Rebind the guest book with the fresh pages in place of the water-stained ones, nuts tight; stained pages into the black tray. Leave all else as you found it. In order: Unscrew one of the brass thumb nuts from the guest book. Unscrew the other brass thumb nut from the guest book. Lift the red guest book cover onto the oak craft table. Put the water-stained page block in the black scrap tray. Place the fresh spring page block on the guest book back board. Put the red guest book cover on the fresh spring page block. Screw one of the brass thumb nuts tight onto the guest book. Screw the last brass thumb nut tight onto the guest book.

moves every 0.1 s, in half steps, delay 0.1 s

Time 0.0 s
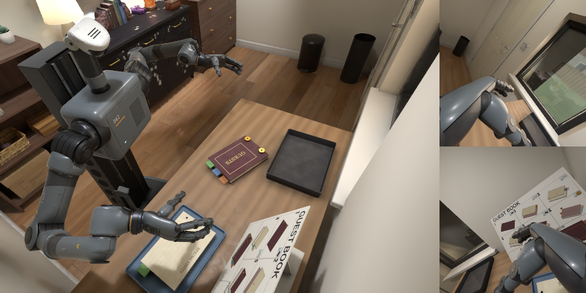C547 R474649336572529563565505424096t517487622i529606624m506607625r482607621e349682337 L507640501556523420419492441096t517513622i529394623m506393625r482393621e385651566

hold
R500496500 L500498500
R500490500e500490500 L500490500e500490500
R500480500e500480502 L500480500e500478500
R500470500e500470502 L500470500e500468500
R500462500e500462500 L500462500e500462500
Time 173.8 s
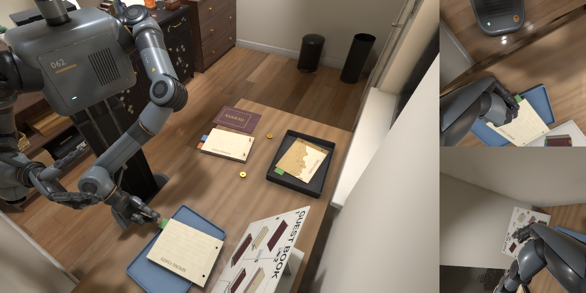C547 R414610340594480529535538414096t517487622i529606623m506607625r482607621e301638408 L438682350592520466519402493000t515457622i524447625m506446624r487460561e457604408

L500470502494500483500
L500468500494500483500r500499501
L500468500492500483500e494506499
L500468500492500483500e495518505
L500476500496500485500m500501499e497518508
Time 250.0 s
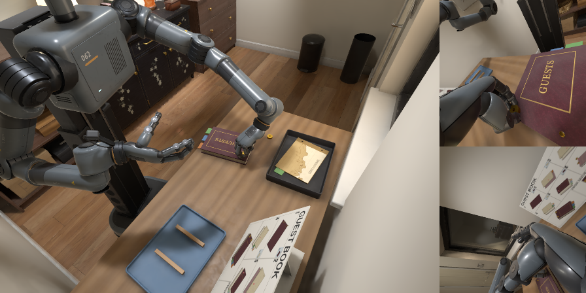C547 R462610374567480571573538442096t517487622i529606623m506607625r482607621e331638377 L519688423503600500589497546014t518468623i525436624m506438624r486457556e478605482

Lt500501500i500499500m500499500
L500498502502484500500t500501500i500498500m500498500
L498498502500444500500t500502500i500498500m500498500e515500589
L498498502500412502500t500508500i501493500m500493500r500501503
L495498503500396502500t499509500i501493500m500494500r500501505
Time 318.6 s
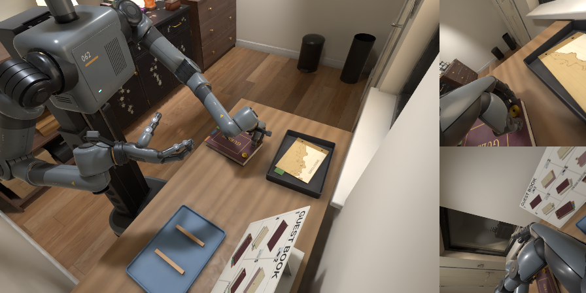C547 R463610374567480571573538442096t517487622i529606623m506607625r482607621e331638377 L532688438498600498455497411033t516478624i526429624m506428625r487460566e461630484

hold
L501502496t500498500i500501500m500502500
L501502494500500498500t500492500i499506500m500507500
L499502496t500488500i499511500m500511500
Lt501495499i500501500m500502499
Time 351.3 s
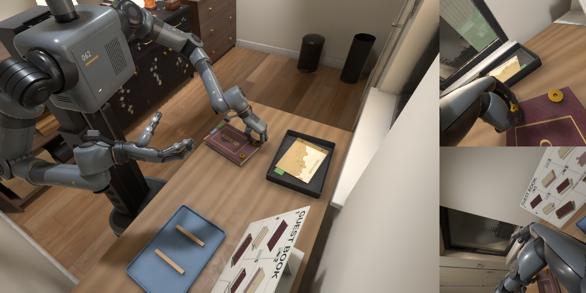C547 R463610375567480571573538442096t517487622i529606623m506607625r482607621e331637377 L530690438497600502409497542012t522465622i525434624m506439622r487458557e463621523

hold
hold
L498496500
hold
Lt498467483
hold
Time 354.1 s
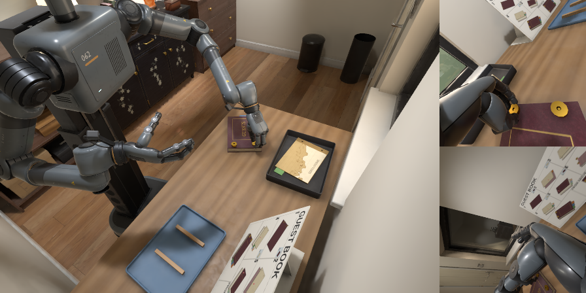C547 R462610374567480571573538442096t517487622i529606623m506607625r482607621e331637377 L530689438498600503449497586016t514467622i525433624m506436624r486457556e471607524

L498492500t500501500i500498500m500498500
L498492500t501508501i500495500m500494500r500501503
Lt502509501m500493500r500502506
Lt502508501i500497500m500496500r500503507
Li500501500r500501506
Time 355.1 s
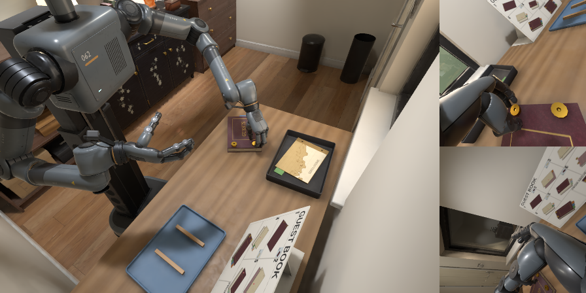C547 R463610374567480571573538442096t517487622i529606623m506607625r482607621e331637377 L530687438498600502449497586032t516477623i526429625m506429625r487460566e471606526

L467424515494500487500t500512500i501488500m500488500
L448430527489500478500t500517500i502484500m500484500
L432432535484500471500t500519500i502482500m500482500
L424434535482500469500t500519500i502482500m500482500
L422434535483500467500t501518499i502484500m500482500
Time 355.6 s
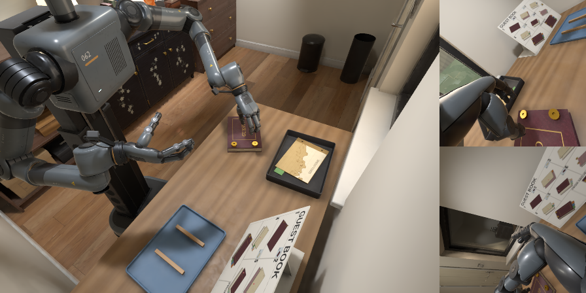C547 R463610374567480571573538443096t517487622i529606623m506607625r482607621e331637377 L521668442514599495450511586063t516493624i527413625m506413625r487460567e462600542

L439450528488500474500t501514498i501488499m500486499
L470476512i501493498
L494496501498500498500
hold
hold
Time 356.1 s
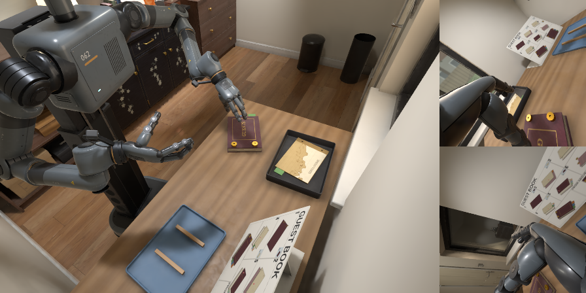C547 R462610375567480571573538442096t517487622i529606623m506607625r482607621e331637377 L509657447532594487453528584096t517512622i529397624m506393624r487460567e447600554

hold
hold
hold
hold
hold
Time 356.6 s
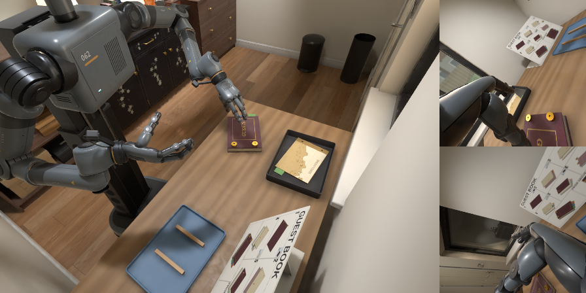C547 R462610374567480571573538442096t517487622i529606623m506607625r482607621e331637377 L509657447531594486453528584096t517513622i529398625m506393624r487460567e447600554

hold
hold
hold
hold
hold
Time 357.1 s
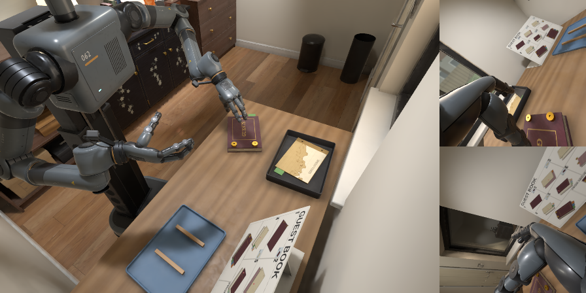C547 R462610374567480571573538442096t517487622i529606623m506607625r482607621e331637377 L509657447531594487453528584096t517513622i529398625m506393624r487460567e447600554

hold
hold
hold
hold
hold
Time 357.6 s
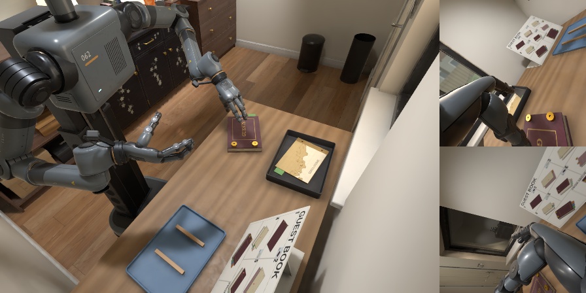C547 R462610374567480571573538442096t517487622i529606623m506607625r482607621e331637377 L509657447531594487453528584096t517513622i529398625m506393624r487460567e447600554

done
